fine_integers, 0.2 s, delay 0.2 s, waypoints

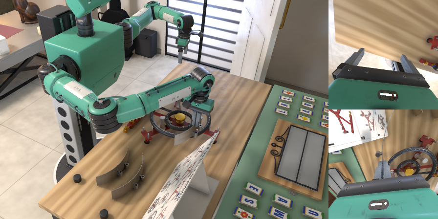R 662 -88 211, 0 -2 -100, -100 -2 0, 3. L 344 458 172, 0 0 -100, 18 -98 0, 110. Base. Camera 968 -973 1006, -36 70 -62, 88 48 3
66183,-8753,21137,22313,-21907,181,308,34359,45761,17240,31269,2913,-16,11000,0,0,0

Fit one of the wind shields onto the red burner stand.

68863,648,20723,22546,-21805,125,0,34318,45706,17265,31222,3087,21,11000,37,-56,2
